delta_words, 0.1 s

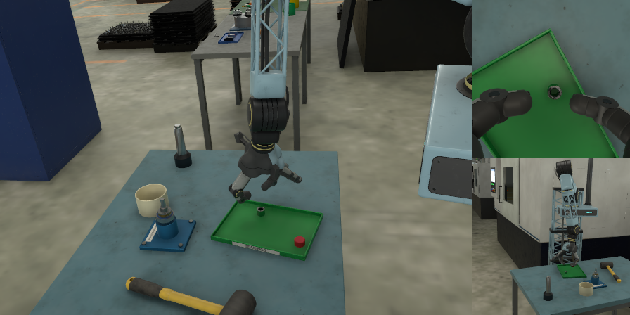R -2 662 998, -14 95 27, 83 -4 56, 39, tips 0 -32 158, 30 125 157, 0 30 160, -30 125 157. Camera 1591, -4 48 88, 100 9 0

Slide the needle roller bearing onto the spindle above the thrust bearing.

R right 9 down 15 away 3 cw 1 open 1t500499500i500499501m500501500r500500500
